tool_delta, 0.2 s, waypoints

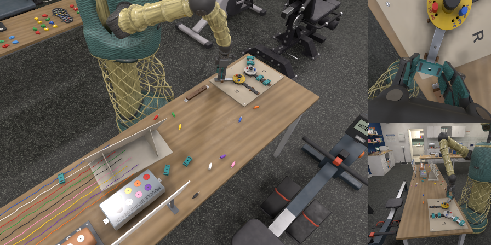R 253 1161 1310, 0 100 -1, 1 -1 -100, 55. Base. Camera 1232, 0 79 61, 100 0 0

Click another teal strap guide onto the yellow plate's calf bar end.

R501500511500501500490 B500500500
